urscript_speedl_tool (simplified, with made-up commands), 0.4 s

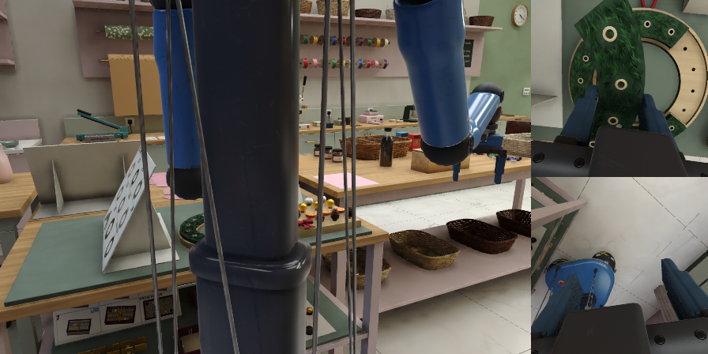R 590 255 1003, 0 100 0, 94 0 -33, 94. L -167 277 1101, -13 97 21, 95 7 31, 49. Base. Camera 466, 0 24 97, 100 1 0

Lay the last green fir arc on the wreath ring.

right: speedl(in_tool([0.000, 0.000, 0.000, 0.00, 0.00, 0.00]), a=5)
right: rq_move(0)
left: speedl(in_tool([-0.143, 0.099, 0.160, -0.13, -0.42, -0.01]), a=5)
left: rq_move(149)
set_base([0.000, 0.000, 0.000])
